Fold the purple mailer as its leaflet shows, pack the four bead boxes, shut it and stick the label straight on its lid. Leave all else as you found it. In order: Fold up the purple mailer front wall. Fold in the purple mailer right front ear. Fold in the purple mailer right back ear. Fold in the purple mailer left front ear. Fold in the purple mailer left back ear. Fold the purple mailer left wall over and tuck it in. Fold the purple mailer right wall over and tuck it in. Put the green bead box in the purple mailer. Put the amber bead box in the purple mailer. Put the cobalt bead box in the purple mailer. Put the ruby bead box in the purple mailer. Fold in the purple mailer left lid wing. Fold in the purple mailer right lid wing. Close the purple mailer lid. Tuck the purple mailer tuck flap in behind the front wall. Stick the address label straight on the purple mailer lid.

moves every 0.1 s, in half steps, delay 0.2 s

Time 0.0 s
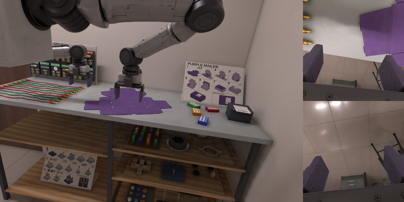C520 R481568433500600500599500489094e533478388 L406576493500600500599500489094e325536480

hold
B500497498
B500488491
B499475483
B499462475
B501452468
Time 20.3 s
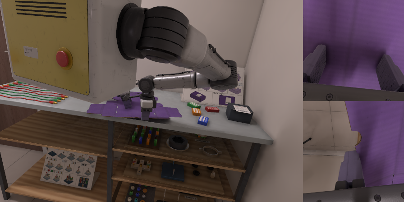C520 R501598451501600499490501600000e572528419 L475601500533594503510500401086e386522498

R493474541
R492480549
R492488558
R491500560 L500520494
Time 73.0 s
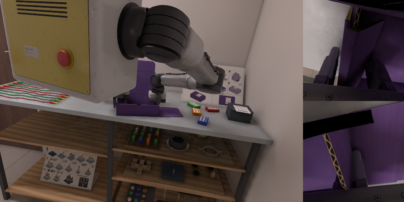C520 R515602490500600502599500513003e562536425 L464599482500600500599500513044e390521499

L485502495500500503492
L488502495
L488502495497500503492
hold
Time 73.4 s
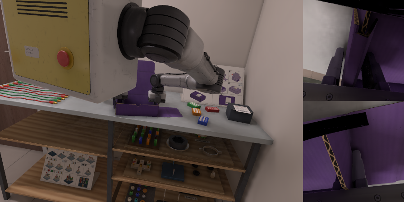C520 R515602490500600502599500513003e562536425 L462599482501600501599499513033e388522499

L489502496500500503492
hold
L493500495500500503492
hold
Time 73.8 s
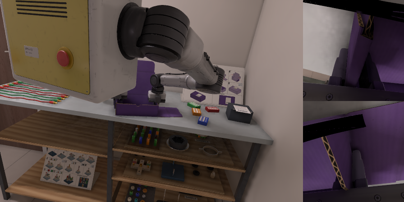C520 R515602490500600502599500513003e562536425 L462600482501600500599499513022e388522498

L497500497498500501492
L497500497
L500500497498500501494
hold
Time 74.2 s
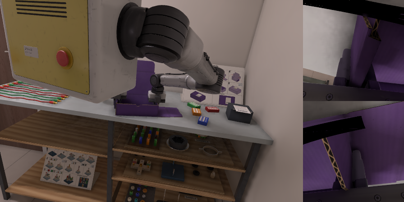C520 R515602490500600502599500513003e562536425 L461600482500600500599500513013e387522498

hold
L504500499500500500496
hold
R501524492496500498500 L504498499500500500497
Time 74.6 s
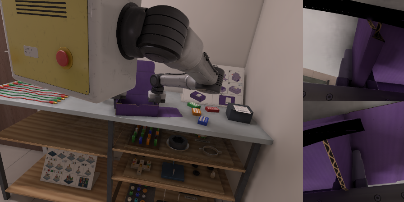C520 R515602490500600502599500513003e562536425 L460600481500600500599500513009e387522498

L504498499500500500497
L504498499500500500497
L504500499500500500497
L504500499500500500497
L506500498500500500497
L504498499500500500497
L504498499500500500497
L504498499500500500497
L504500499500500500497
L504500499500500500497
R501524492496500498508
L504498499500500500508
R501522492496500498521 L504502499
R501516492 L504506499
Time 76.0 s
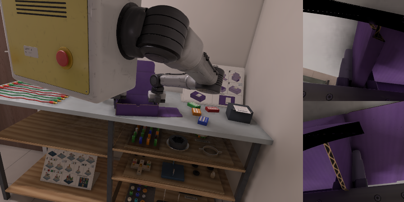C520 R515602490500600502599500513003e562536425 L460600481500600500599500513009e387522498

R501514492 L504510499
R501514492 L504516499
L504520499
L504524499500500500508
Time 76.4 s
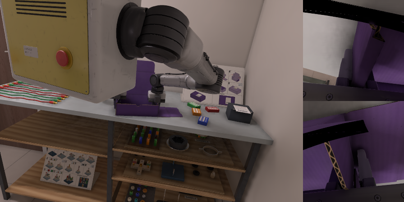C520 R515602489500600501599500513021e562536425 L460600481500600500599500513009e387522498

L504524499
L504524499
hold
hold
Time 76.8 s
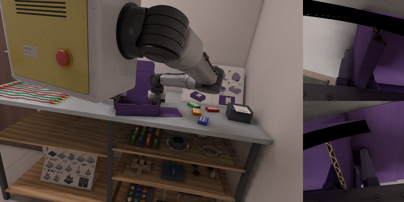C520 R514602489500600501599500513024e562536425 L460600481499600500599501513010e387523498

hold
hold
L504524499
L504526499
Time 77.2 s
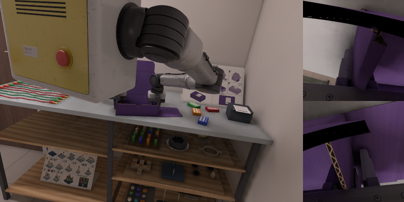C520 R514602489500600501599500513024e562536425 L460601481499600500599501513010e387523498

hold
hold
hold
hold
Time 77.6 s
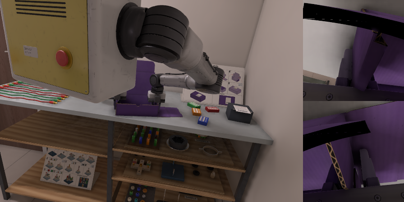C520 R514602489500600501599500513024e562536425 L460601481499600500599501513010e387523498

hold
hold
hold
hold
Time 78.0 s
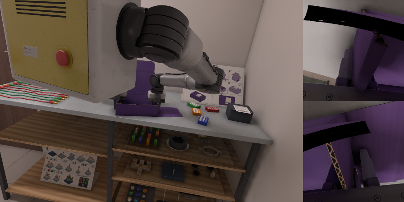C520 R514602489500600501599500513024e562536425 L460601482499600500599501513010e387523498

L506508498500500500490e507498502
L503492497
L500490497
L497494497
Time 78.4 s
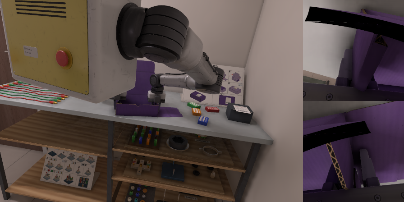C520 R514602489500600501599500513024e562536425 L460601482499600500599501513010e388522498

L492498497
L489498496
L487500498
L489500496
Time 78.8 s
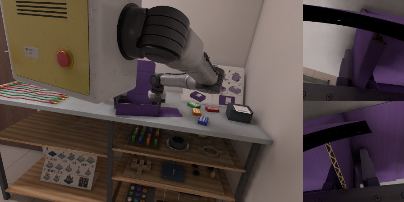C520 R515602489501600501599499513024e562536425 L460599481498600500599502514009e387521499

L492500497
L496498498
L503500500
L508500501
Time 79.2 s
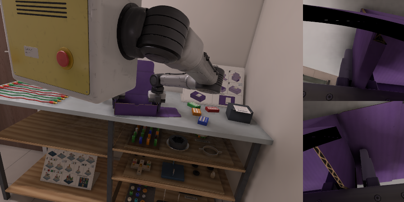C520 R515602489501600501599499513024e562536425 L458599481498600500599502514009e386521498

L514500501
L520500501
hold
hold
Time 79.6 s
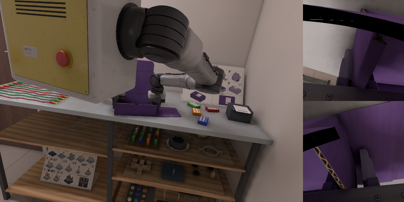C520 R515602489500600501599500513024e562536425 L459600481499600500599501514009e386522498

hold
hold
R500514494 L504498499500500497508
L504500499
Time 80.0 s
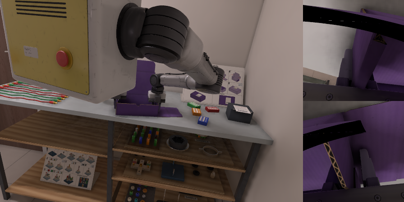C520 R515602489500600501599500513024e562536425 L460600481499600500599501514009e388522499

L504504499
L504508499
L504510499
L503512500
L503518500
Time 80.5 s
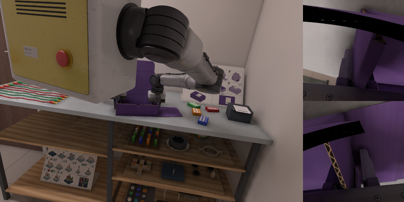C520 R515602489500600501599500513024e562536425 L460600481500600500599500514009e387522498

L503522500
hold
L503522500500502500508
hold
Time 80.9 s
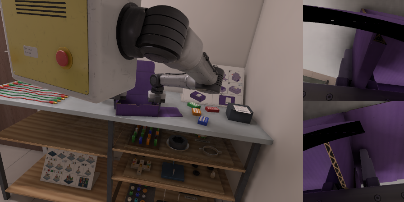C520 R515602489500600501599500513024e562536425 L460601481500600500599500514009e387523498

hold
hold
hold
hold
